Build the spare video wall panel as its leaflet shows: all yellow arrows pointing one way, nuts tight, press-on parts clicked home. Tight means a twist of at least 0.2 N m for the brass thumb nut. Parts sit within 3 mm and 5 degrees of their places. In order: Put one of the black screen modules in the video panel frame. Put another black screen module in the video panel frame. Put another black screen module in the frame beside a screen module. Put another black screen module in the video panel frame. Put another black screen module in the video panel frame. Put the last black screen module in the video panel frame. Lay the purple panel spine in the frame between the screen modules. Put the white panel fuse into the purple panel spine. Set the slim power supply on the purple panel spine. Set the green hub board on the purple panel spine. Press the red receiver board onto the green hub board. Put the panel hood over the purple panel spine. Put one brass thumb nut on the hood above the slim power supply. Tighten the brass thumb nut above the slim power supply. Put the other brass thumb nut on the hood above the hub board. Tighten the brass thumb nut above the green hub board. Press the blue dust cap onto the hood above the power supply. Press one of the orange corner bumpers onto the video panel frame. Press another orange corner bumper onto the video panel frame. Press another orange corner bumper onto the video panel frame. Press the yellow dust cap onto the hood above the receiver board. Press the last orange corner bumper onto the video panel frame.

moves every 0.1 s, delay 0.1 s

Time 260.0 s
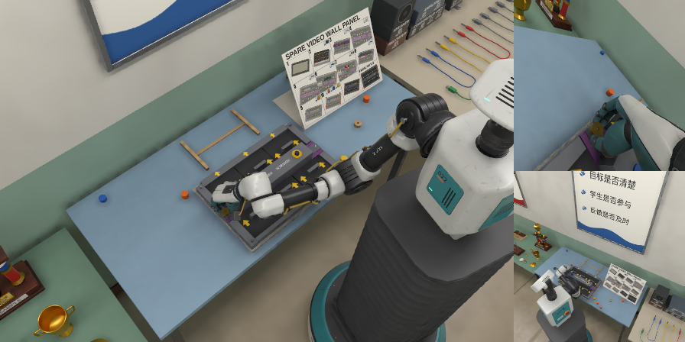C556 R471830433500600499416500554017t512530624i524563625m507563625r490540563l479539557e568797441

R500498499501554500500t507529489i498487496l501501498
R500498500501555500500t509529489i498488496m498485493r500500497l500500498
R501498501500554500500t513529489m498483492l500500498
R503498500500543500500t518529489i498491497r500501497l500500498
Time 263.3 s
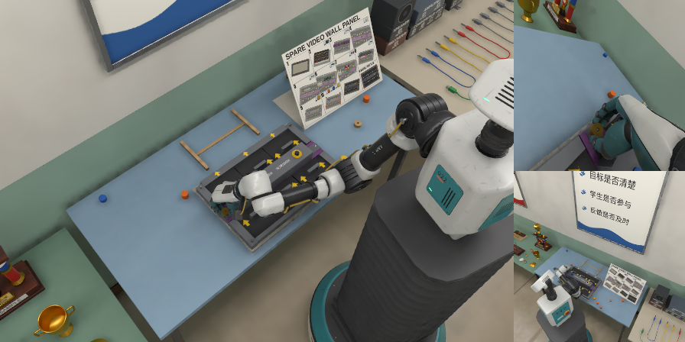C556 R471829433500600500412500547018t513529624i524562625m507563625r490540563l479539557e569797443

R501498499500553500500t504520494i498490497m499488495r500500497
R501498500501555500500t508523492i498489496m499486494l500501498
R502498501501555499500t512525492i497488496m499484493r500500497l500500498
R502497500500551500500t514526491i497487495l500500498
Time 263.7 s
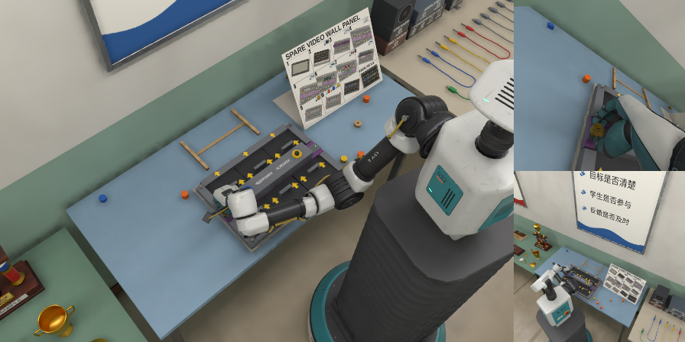C556 R471830434500600500469500595015t506531623i524560625m506562625r490540560l479540554e557791428

R501497499500533500500t516525491r500501497l500501498
Rt518525491i497486495m500489495l500501498
R501497499500503500500
Rt520525490i497485494r499501499l500501499
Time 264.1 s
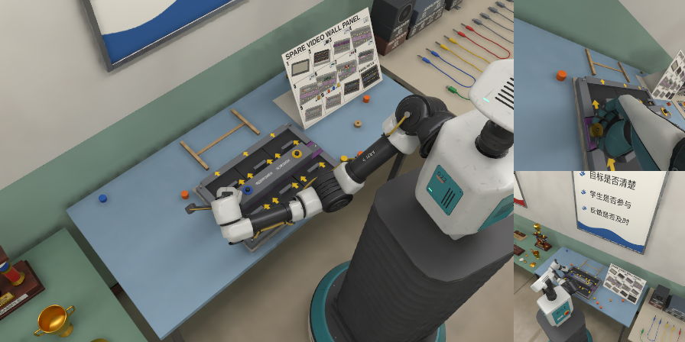C556 R471830434500600500498500600012t505533622i525561625m505560624r490541557l479541552e551787424

Rt521524491i496485494
R500497499500498500500t511512497i497492497m500494497
R500498499500493500500t499500500i499500500m500500501r501499500l500499500
R500498499500480500500t499498500i500502500m500502500
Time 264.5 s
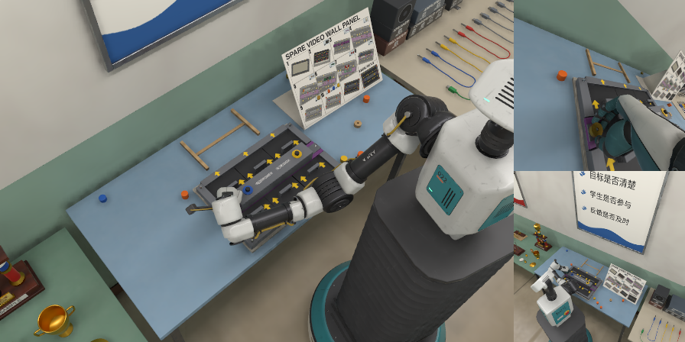C556 R471829433500600500493500600013t505533622i525562625m505560625r490542557l478542551e552787424

R500498499499463500500t500496500i500504500m500504500
R500498500499451500500t504492501i500507500m500507500r500499502l500500501
R500498500500447500500t507493501i499506500m501508500r500500504l500499503
R501499500500447500500t508496501i499503500m501505500r500499503
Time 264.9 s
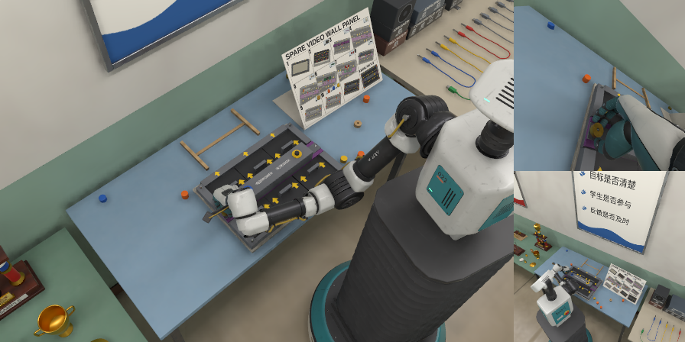C556 R471829433501600500435501576028t508525623i525569625m505568625r491540559l478540553e564795434

R502498500500447501500t506499501m501502500r499500506l501499505
R502498500500459501500i499500500
R502498499500479501500t502500500m501499500l501500504
Rt501500500r500500502
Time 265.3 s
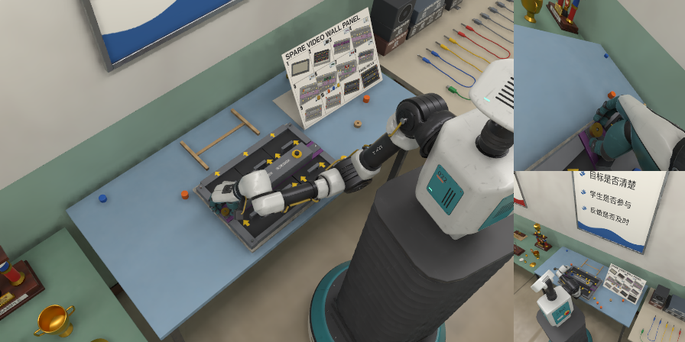C556 R471829434500600500404500529030t514524624i524570625m506570625r490540564l479539558e570797448

Rt501500500
Rl500500501
Rt501504500i500495500m500496500
hold
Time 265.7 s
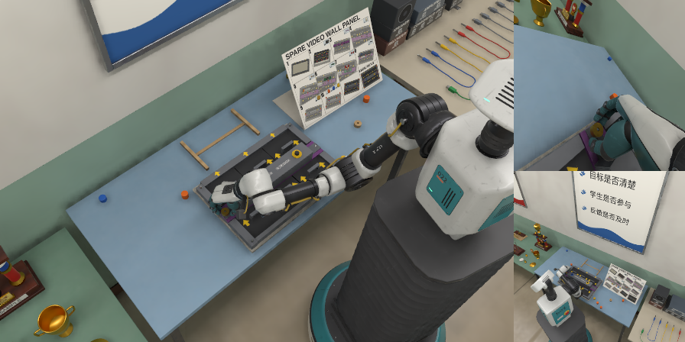C556 R471829433500600500404500529028t515525624i524568625m507568625r490540566l479539559e571797448

R500499500499501499500t500504500i500495500m500496500
Rt500499500i500495500m500496500
Ri500495500m500496500
Ri500499500m500495500
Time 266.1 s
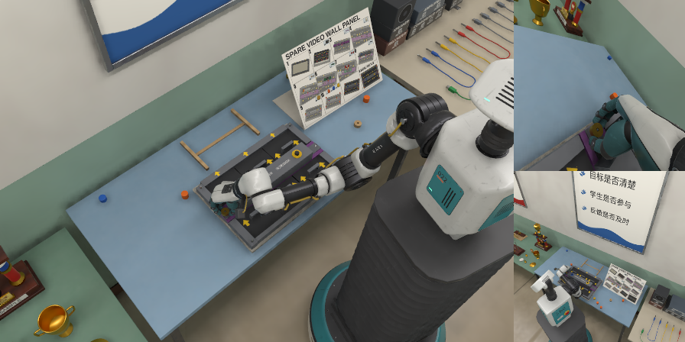C556 R471829433501600499404501530022t515525624i524562626m507563625r490540566l479539559e570797448

R502498499500501500500t501507499i499497499m500498499
R502498499500504500500t502519495i499492497m499494497r500501498l500500498
R502499499500510500500t502522494i499490497m499492496r500500497
R501499500501526500500m499491496r500500497l501500497
R501498500501544500500t502520494i498489497m500489496r500500497
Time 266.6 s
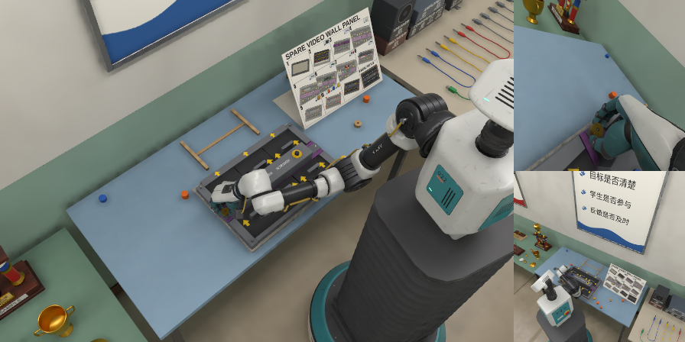C556 R471829433500600499408501540018t515529624i524562625m506563625r490540563l478540558e569797443

R501498500501553500500t503521493i497489496m500488495r500500497l501501498
R501499500501554500500t507523492i497488496m499486494r500500497l500500498
R502498501500554499500t511525491i497488495m499484493r500500497l500500498
R503498501500552499500t514526490m499483492l500500498
